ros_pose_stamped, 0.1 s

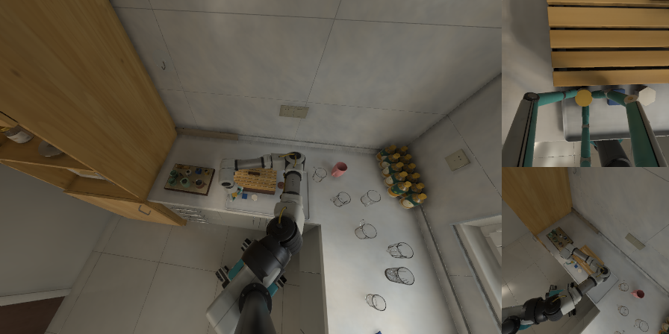R 417 -280 19, 0 -10 -99, -100 -9 1, 29, tips 0 -26 199, 16 11 199, -15 10 199. Base. Head -46 59. Camera 50 -58 1075, 36 -37 -86, -72 -70 0
pose: {position: {x: 0.4167, y: -0.2801, z: 0.0193}, orientation: {x: 0.737, y: -0.674, z: 0.036, w: 0.037}}
gripper: {position: 0.0292}
thumb: {thumb_x: 0.0000, thumb_y: -0.0255, thumb_z: 0.1986}
index: {index_x: 0.0159, index_y: 0.0108, index_z: 0.1993}
middle: {middle_x: -0.0155, middle_y: 0.0096, middle_z: 0.1992}
base: {forward: 0.0000, left: 0.0000, turn_left: 0.000}
head: {pan: -0.799, tilt: 1.026}

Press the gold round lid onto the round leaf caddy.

pose: {position: {x: 0.4184, y: -0.2805, z: 0.0470}, orientation: {x: 0.737, y: -0.674, z: 0.036, w: 0.037}}
gripper: {position: 0.0145}
thumb: {thumb_x: 0.0000, thumb_y: -0.0016, thumb_z: 0.1912}
index: {index_x: -0.0143, index_y: -0.0084, index_z: 0.1846}
middle: {middle_x: 0.0148, middle_y: -0.0088, middle_z: 0.1845}
